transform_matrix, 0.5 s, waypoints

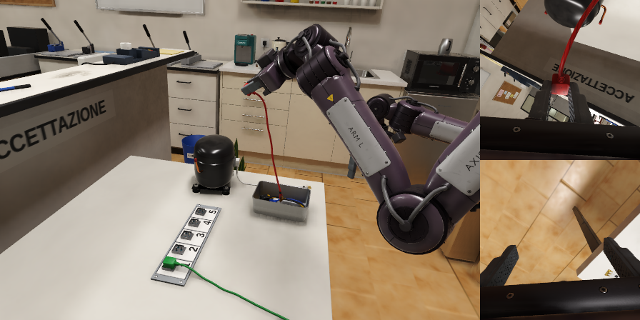R 512 -40 104, 0 0 -100, 0 100 0, 110. L 607 346 374, 83 20 -52, -45 80 -41, 21. Camera -52 745 537, 78 -45 -43, -48 -88 5
right matrix: -1.000 0.000 -0.002 0.512 0.000 1.000 -0.002 -0.040 0.002 -0.002 -1.000 0.104; gripper: 0.110
left matrix: -0.334 -0.446 0.831 0.607 -0.572 0.796 0.197 0.346 -0.749 -0.409 -0.521 0.374; gripper: 0.021

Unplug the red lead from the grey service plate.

left matrix: -0.347 -0.373 0.861 0.627 -0.615 0.783 0.091 0.304 -0.708 -0.498 -0.501 0.386; gripper: 0.000
